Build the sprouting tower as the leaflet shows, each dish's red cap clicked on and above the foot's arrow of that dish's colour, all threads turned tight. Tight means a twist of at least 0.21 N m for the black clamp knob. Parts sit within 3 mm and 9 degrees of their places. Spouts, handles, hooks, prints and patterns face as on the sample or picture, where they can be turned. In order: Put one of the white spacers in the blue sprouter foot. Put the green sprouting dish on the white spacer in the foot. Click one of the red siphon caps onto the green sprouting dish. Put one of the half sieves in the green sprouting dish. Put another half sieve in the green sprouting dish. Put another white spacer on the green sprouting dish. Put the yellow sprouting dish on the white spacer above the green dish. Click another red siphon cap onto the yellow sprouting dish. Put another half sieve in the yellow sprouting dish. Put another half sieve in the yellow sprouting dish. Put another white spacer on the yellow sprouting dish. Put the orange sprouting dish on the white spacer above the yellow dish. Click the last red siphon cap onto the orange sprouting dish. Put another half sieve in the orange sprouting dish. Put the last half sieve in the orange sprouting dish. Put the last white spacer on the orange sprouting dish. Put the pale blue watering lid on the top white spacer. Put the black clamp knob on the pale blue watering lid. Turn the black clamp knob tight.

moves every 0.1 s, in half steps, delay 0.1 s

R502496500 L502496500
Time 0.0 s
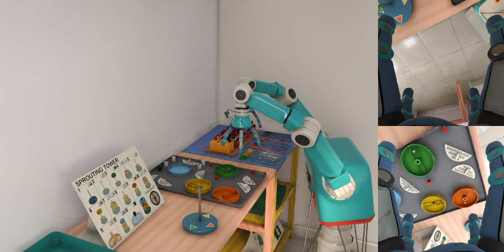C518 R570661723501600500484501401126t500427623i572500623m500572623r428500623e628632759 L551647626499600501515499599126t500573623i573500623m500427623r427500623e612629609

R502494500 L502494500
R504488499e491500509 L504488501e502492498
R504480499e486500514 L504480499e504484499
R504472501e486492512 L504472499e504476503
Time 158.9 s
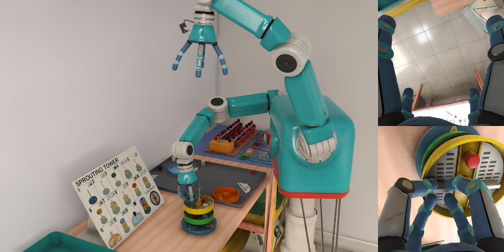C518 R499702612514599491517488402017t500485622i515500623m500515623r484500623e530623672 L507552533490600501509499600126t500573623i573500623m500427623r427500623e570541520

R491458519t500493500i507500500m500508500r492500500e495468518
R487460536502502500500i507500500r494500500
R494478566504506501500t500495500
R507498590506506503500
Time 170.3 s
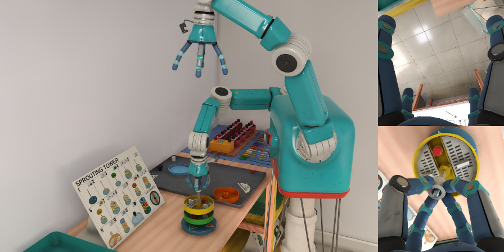C518 R507686605499599517479516404017t500479623i512500622m500510621r486500622e532609660 L507552532490600501509499600126t500573623i573500623m500427623r427500623e570541520

R502544500i486498492m497494497r517498490
R500552500500500502500i486498492m497494497r517498490
R502544502i486498492m497494497r517498490
R502528502t500509496i490498494m498496498r513498493
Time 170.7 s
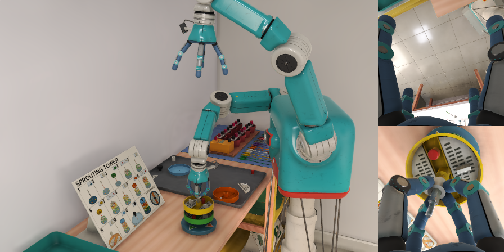C518 R507695605498599517478516404017t500479623i512500622m500510621r486500622e532614659 L507552532490600501509499600126t500573623i573500623m500427623r427500623e570541520

R502512500t500503499i496499498m499498499r505499498
Rt500499500i501500500m500501500r499500500
Rt500498500i502500500m500502500r498500500
Rt500497500i503500500m500504500r497500500
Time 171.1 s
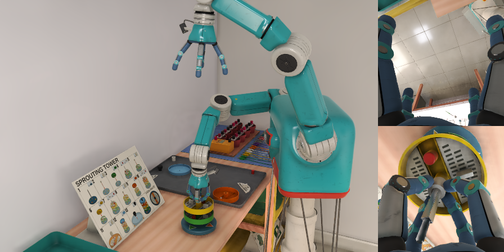C518 R507699605498599516478516404019t500478623i513500622m500510621r485500623e532617659 L507552532490600501509499600126t500573623i573500623m500427623r427500623e570541520

Rt500496500i504500500m500504500r496500500
Rt500494500i511500500m500512501r490500500
Rt500497500i510500501m500512502
Rt500501500
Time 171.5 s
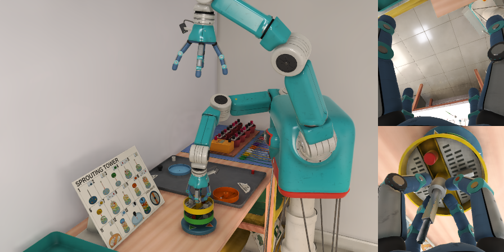C518 R507699605498599517478516404029t500473623i518500622m500515622r481500623e532617659 L507552533490600501509499600126t500573623i573500623m500427623r427500623e570541520

Rt500502500m500506501
Ri502500500
hold
hold
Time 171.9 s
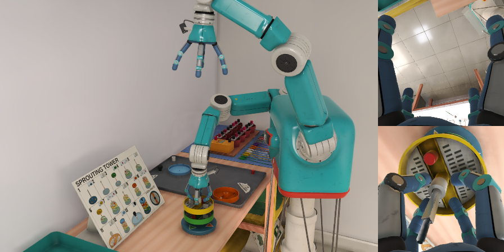C518 R507699605498599516478516404039t500474623i526500623m500526623r474500623e532617659 L507552533490600501509499600126t500573623i573500623m500427623r427500623e570541520

R500482500
R500464500e499476506
R502436500498500500500e499456510
R502414498e500448514
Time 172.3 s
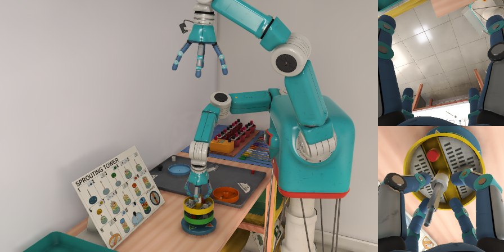C518 R507694605498599516479516404039t500474623i526500623m500526623r474500623e532615659 L507552533490600501509499600126t500573623i573500623m500427623r427500623e570541520

R504410501e502448514
R507424505500502500500t500504500i496500500m500495500r503500501e502454512
R518452517500508500500t500505500r504500501e500466524
R530482533498516502500t500505500i495500500m500495500r504500500e498476542
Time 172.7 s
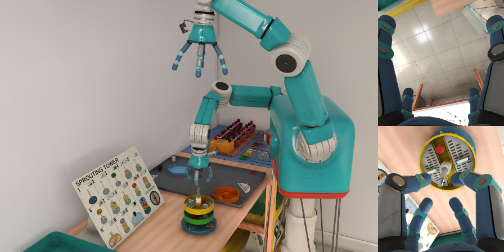C518 R508677606498599516477515404035t500476623i525500623m500524623r475500623e532603663 L507552533490600501509500600126t500573623i573500623m500427623r427500623e569542520

R541510549495526503500t500505500i495500500m500495500r506500500e495488558
R548532558493532503500t500504500i495500500m500496500r505500500e496496566
R555546563493534503500t500509496i487500495m500486494r514500494
R557550563493536503500t500501500i498500500m500498500r502500500
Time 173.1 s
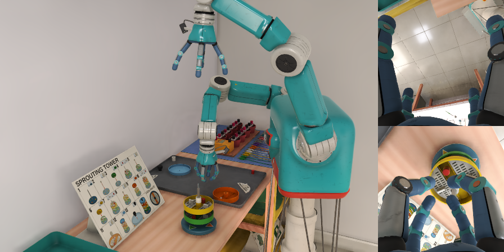C518 R517681617498599512458510410024t500482623i519500623m500519623r481500623e532600674 L507552533490600501509499600126t500573623i573500623m500427623r427500623e569541520

R557552563493536503500
R555554565495538503500
R555554565495538503500r498500501
R557552563493536503500
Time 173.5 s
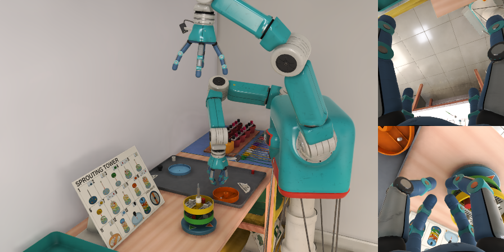C518 R529693630499600508435505424021t500482623i517500623m500517623r483500623e532603688 L507552533490600501509499600126t500573623i573500623m500427623r427500623e569541520

R557552563494536501500m500501500
R557552565494538501500
R557554565494538501500
R555552563494536501500e522544560
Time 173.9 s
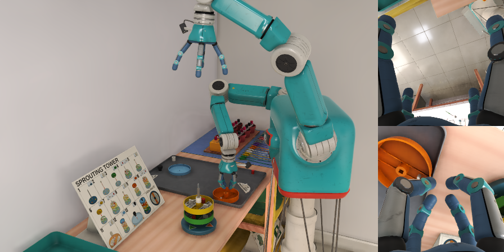C518 R542705644499600503416501445022t500482623i517500623m500518623r482500623e534610701 L507552533490600501509499600126t500573623i573500623m500427623r427500623e569541520

R550546558496534499500
R544538547496528499500
R532526533498520500500
R519516521500512500500
